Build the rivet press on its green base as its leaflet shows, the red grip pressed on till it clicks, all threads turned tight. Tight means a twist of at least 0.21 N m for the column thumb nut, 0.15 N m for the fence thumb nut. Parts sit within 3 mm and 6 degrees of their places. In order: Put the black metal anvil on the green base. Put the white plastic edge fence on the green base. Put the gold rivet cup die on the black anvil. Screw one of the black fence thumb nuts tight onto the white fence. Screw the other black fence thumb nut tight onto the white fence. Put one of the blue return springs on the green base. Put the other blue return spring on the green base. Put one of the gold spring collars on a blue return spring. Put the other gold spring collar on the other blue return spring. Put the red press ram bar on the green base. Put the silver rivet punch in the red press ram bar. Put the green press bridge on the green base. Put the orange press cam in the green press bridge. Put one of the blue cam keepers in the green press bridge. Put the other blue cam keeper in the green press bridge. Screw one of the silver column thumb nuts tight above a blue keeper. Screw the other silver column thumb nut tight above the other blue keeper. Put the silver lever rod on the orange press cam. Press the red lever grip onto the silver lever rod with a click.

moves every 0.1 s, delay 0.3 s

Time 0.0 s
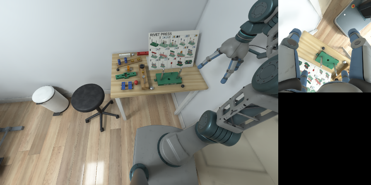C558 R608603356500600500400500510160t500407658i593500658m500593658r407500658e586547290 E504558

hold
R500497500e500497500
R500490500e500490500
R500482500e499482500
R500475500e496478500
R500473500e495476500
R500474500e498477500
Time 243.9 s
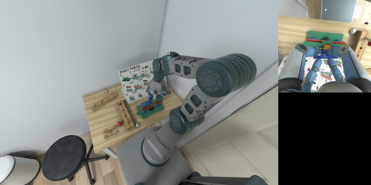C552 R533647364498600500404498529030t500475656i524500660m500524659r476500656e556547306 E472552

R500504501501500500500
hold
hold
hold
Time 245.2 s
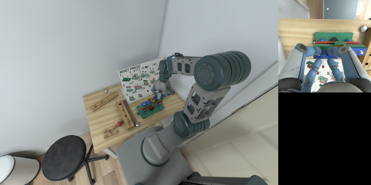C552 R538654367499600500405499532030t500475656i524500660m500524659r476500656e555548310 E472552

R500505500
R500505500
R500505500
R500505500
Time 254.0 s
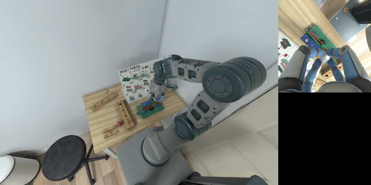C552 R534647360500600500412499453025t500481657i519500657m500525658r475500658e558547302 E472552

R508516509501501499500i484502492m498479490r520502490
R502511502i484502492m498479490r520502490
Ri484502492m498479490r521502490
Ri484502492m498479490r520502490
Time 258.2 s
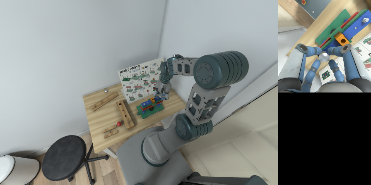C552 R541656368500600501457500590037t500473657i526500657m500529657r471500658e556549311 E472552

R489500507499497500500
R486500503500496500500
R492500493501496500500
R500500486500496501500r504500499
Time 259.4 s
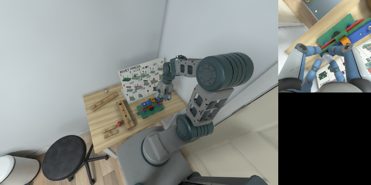C552 R545656368499600500444500583041t500473658i530500658m500533659r477500655e557549310 E472552

R486501512501497500500i491500499m500497499
R484500504501496500500i489500498m500502500
R483500495501496500500t500502499i490500497m500503501
R485500489501496500500t500506498i494500498
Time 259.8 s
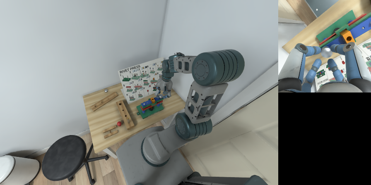C552 R542656373500600499441500581035t500470658i533500659m500524657r473500657e555549315 E472552

R491500486501496500500t500508497i501500500
R500500485500496500500t500509497
R508500484499496500500t500508498i503500501
R514501488499496500500t500503499r509500497
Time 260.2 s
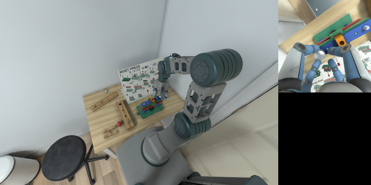C552 R538656369500600501436500577039t500469658i524500657m500527657r468500659e555549313 E472552

R517500495499496501500t500498500r512500496
R516500504500496500500t500497501i501500500r512500496
R514501512500497500500r509500497
R509501515499497499500t500499501m500492498r502500500
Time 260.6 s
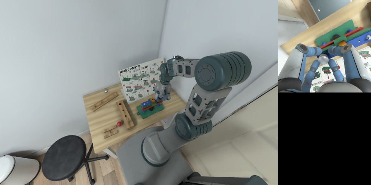C552 R542656366500600500431500573038t500475656i527500658m500532659r469500658e557548309 E472552

R500500516499497499500m500490497r497500501
R492500515501497500500m500491497e497505511
R485500512501496500500i493500498m500496498r497500501
R484500504501496500500i489500497m500501500
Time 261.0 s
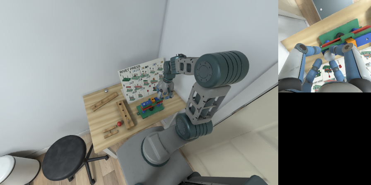C552 R545656371500600499427501568036t500473658i535500660m500527658r475500657e556549314 E472552

R484500495501496500500i489500497
R486500488501496500500i491500497
R490499484500496500500t500507498i497500499m500502501
R498499485500496501500t500509497i502500500
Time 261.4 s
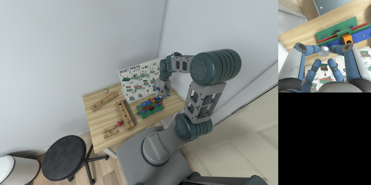C552 R540656372500600500424500565041t500466659i528500658m500526657r473500657e554550315 E472552

R507500486500496501500t500508497
R515501489500497500500t500506498i503500501r507500498
R518501494499497500500t500501500r511500497
R516500503499496500500t500498501r512500497
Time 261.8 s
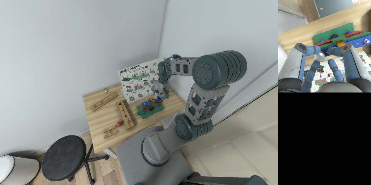C552 R539656367500600501420499560035t500474657i526500657m500528658r464500660e556549310 E472552

R513500511499496500500t500497501m500497499r510500497
R508501516500497499500m500492498r504500499
R500501517500497499500m500489497r499500500
R492500514500497500500t500499500m500489497r497500501
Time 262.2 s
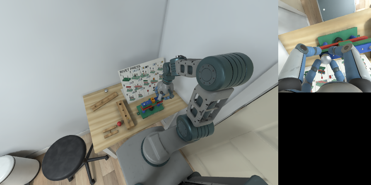C552 R545656368499600500416500555043t500473657i527500657m500535660r476500656e557549310 E472552

R485500511501497500500m500492497r497500501
R483501505501496500500i491500497m500499499
R483500496501496500500i489500496m500503500
R487500488501496500500i490500497m500504501r499500500
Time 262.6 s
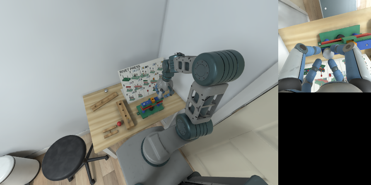C552 R543656373500600499414500551033t500472657i535500660m500525657r474500657e555550316 E472552

R491500483500496500500i495500498m500500501r501500499
R498500484500496501500t500510497i494500498m500492498r508500497
R507500486500496501500t500514494i489500495m500485494r516500493
R514500489500496500500i488500494m500485493r522500491
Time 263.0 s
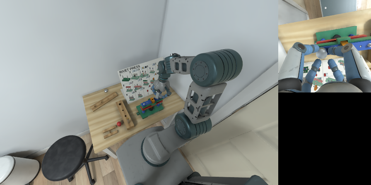C552 R538656368500600500411500546040t500467659i524500656m500526657r470500658e555549313 E472552

R518501493499496499500t500505498i494500497m500493496r521501492
R517501499498497500500t500497502i501500501m499499500r519501493
R516502506498498500500t500493504i514500507m500509504r503500499
R512504512499498499500i513500506m500506503
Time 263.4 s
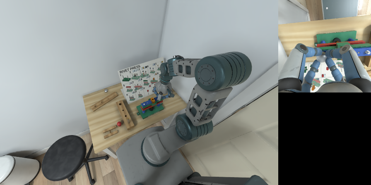C552 R542656367500600502408499540022t500479654i514500651m500520654r469500658e557548309 E472552

R504505516499497498500
R494504514499497499500i504500501
R485502511501496499500m500495499
R481502505501496500500m500496499
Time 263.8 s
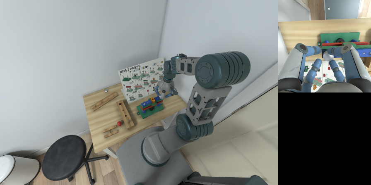C552 R545656371500600500407500536042t500472658i529500658m500533659r473500657e557549313 E472552

R482501497501496500500i490500498
R488500489501497500500i490500497
R492500482500496500500t500505498i492500497
R498500482500496500500t500508497i498500499
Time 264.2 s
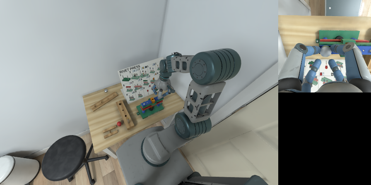C552 R539657372500600500405500530043t500467659i530500658m500528658r473500657e554549315 E472552

R506500486500496500500t500510497i501500500
R513500490500496500500t500509497i503500501
R518500495499496500500r506500498
R518501503499496500500t500500501r510500497
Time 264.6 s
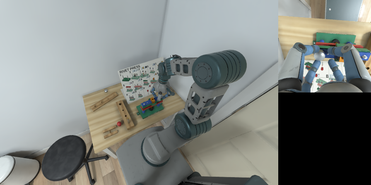C552 R539656367500600501403500525038t500471658i525500656m500528658r467500659e556548310 E472552

R513501511499496500500t500497502r512500497
R506500516500497500500t500497501m500496498r509500497
R500500518500497500500t500498500m500492497r502500499
R493500514501497500500m500490496r498500501
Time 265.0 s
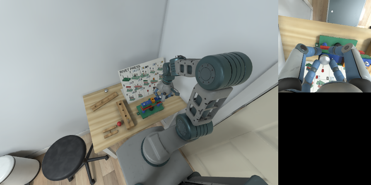C552 R545657368500600499402500518042t500474657i528500657m500535660r474500657e557549311 E472552

R486500509501497500500m500490496
R482500504501496500500i494500499m500492497
R482500497501496500500i491500498m500499500
R487500490501496500500i489500497m500502501r499500500
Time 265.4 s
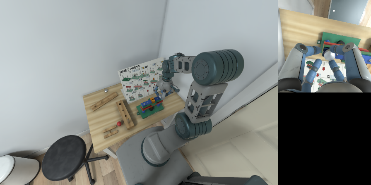C552 R543657373500600499401500514035t500472657i535500659m500527657r474500657e555549316 E472552

R493500484500496500500i491500497m500503502
R499500481500496500500t500507498m500503501
R505500484500496500500t500509498i501500500
R508500489t500509497i503500501
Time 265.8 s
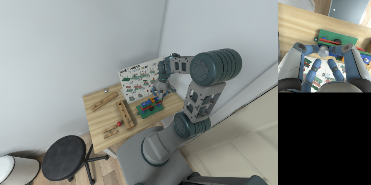C552 R538657369500600500400500508042t500465659i526500657m500526657r473500657e554549313 E472552

R506500494499499500500t500507498
Rr509500498
Rr512500497
Rr513500496
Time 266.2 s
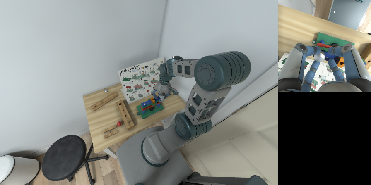C552 R540656366500600501400500504035t500474657i527500657m500528657r464500660e556548309 E472552

R503501497r515500495
R509501498t500501500r516500495
R516501501t500499500r518500494
R516501506r519500494
